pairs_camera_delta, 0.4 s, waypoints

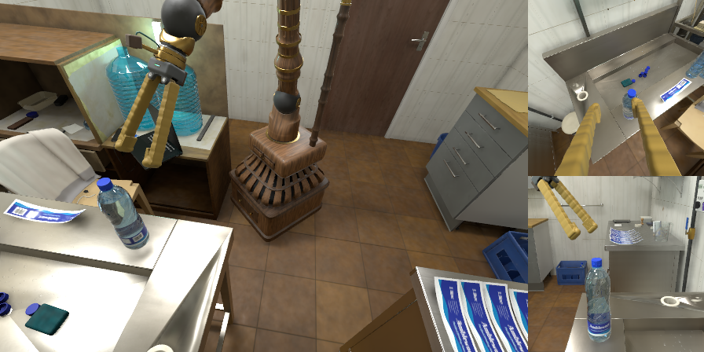R -302 -58 577, -39 91 13, -83 -41 37, 80. Camera 721, 5 -72 -69

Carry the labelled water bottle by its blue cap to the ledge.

position x=-76 y=+9 z=+12 rotation rx=-0.2 ry=-0.5 rz=+0.6
